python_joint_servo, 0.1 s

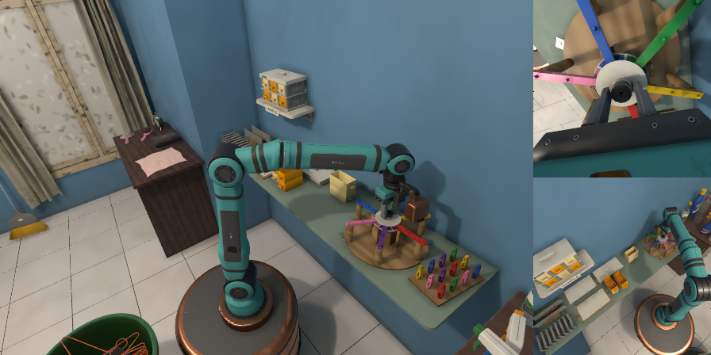R joints -9 0 97 0 83 65, 654 90 981, -1 0 -100, 83 55 -1, 38. Base. Camera 455 -783 1718, -22 81 -55, 98 19 -11
arm.servo_j([-0.150, 0.007, 1.695, 0.001, 1.444, 1.136])
arm.gripper.move(0.038)
base.move(0.000, 0.000, 0.000)

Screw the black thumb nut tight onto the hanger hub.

arm.servo_j([-0.151, 0.005, 1.697, -0.002, 1.438, 0.561])
